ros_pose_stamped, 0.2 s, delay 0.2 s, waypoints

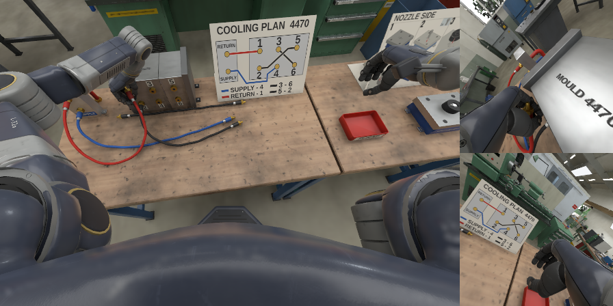R 440 -357 1183, 21 0 -98, 98 -1 21, 26, tips 15 27 124, 21 67 125, 4 68 126, -12 68 121, -28 70 109. L 569 379 990, -7 -1 -100, 5 -100 1, 0, tips 15 -45 122, 21 -53 125, 4 -51 124, -12 -50 122, -27 -51 109. Base. Head 0 66. Camera 94 -1 1521, 41 0 -91, 0 -100 0
right_pose: {position: {x: 0.4400, y: -0.3573, z: 1.1834}, orientation: {x: 0.705, y: 0.701, z: 0.075, w: 0.074}}
right_gripper: {position: 0.0258}
right_thumb: {thumb_x: 0.0152, thumb_y: 0.0265, thumb_z: 0.1243}
right_index: {index_x: 0.0209, index_y: 0.0671, index_z: 0.1254}
right_middle: {middle_x: 0.0041, middle_y: 0.0676, middle_z: 0.1256}
right_ring: {ring_x: -0.0121, ring_y: 0.0680, ring_z: 0.1214}
right_little: {little_x: -0.0278, little_y: 0.0697, little_z: 0.1094}
left_pose: {position: {x: 0.5686, y: 0.3790, z: 0.9895}, orientation: {x: 0.999, y: 0.023, z: -0.035, w: 0.005}}
left_gripper: {position: 0.0000}
left_thumb: {thumb_x: 0.0147, thumb_y: -0.0449, thumb_z: 0.1217}
left_index: {index_x: 0.0210, index_y: -0.0530, index_z: 0.1247}
left_middle: {middle_x: 0.0040, middle_y: -0.0515, middle_z: 0.1243}
left_ring: {ring_x: -0.0122, ring_y: -0.0502, ring_z: 0.1215}
left_little: {little_x: -0.0272, little_y: -0.0508, little_z: 0.1089}
base: {forward: 0.0000, left: 0.0000, turn_left: 0.000}
head: {pan: 0.000, tilt: 1.150}

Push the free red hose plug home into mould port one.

right_pose: {position: {x: 0.4395, y: -0.3570, z: 1.1837}, orientation: {x: 0.705, y: 0.701, z: 0.075, w: 0.074}}
right_gripper: {position: 0.0263}
right_thumb: {thumb_x: 0.0152, thumb_y: 0.0266, thumb_z: 0.1249}
right_index: {index_x: 0.0209, index_y: 0.0671, index_z: 0.1258}
right_middle: {middle_x: 0.0044, middle_y: 0.0684, middle_z: 0.1246}
right_ring: {ring_x: -0.0121, ring_y: 0.0681, ring_z: 0.1214}
right_little: {little_x: -0.0278, little_y: 0.0690, little_z: 0.1094}
left_pose: {position: {x: 0.5595, y: 0.3808, z: 0.9890}, orientation: {x: 0.999, y: 0.023, z: -0.035, w: 0.005}}
left_thumb: {thumb_x: 0.0168, thumb_y: -0.0529, thumb_z: 0.1187}
left_index: {index_x: 0.0208, index_y: -0.0467, index_z: 0.1218}
left_middle: {middle_x: 0.0041, middle_y: -0.0497, middle_z: 0.1234}
left_ring: {ring_x: -0.0117, ring_y: -0.0486, ring_z: 0.1203}
left_little: {little_x: -0.0280, little_y: -0.0516, little_z: 0.1089}
base: {forward: 0.0003, left: 0.0000, turn_left: -0.001}
head: {pan: 0.001, tilt: 1.149}
